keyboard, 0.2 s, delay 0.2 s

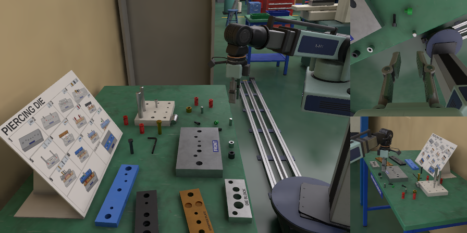R 203 422 946, 1 100 -1, 45 0 89, 30. Base. Camera 556, -2 46 89, 100 4 0

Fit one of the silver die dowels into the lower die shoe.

> f17 w1 x3
